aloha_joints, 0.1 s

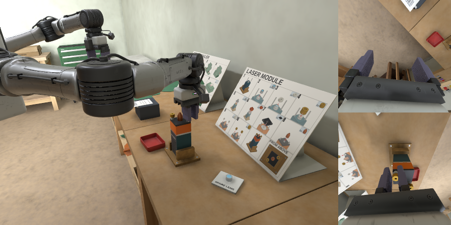R joints 89 84 -93 95 90 -86 -59, 435 -574 179, 0 0 -100, -94 35 0, 17. L joints 103 6 -85 94 103 -96 89, 441 -80 330, 0 0 -100, 0 -100 0, 94. Torso joints 360. Base. Camera -128 -963 495, 69 60 -40, 63 -77 -6
[1.797, 0.104, -1.480, 1.637, 1.803, -1.667, 1.555, 1.00, 1.558, 1.466, -1.629, 1.654, 1.562, -1.500, -1.024, 0.18, 0.360, 0.000, 0.000, 0.000]

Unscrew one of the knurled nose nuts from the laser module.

[1.797, 0.104, -1.480, 1.636, 1.803, -1.667, 1.554, 1.00, 1.533, 1.445, -1.600, 1.626, 1.561, -1.504, -1.560, 0.13, 0.360, 0.000, 0.000, 0.000]
